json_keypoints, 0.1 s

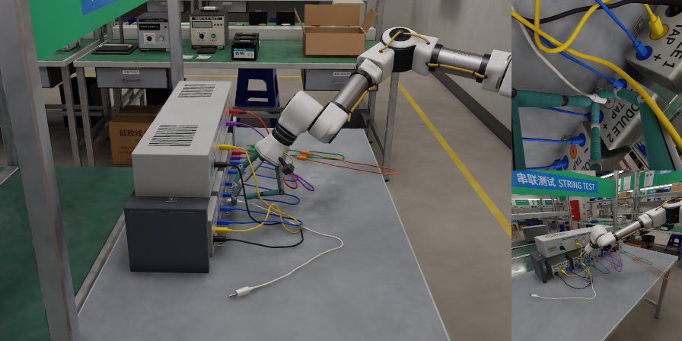R 843 -133 817, 56 3 -83, 83 4 56, 12, tips 0 -16 168, 10 3 197, -10 2 197. Base. Camera 736 1152 1460, 4 -92 -40, -100 -4 0
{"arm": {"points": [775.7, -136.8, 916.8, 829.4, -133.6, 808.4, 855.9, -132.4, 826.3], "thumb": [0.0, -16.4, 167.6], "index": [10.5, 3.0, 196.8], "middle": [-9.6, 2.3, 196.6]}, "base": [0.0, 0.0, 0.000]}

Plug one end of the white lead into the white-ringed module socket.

{"arm": {"points": [780.0, -136.9, 917.2, 838.8, -133.5, 812.2, 855.4, -132.7, 823.4], "thumb": [0.0, -16.2, 167.8], "index": [-0.6, 0.8, 192.9], "middle": [1.2, 0.7, 193.2]}, "base": [0.2, 0.0, 0.000]}
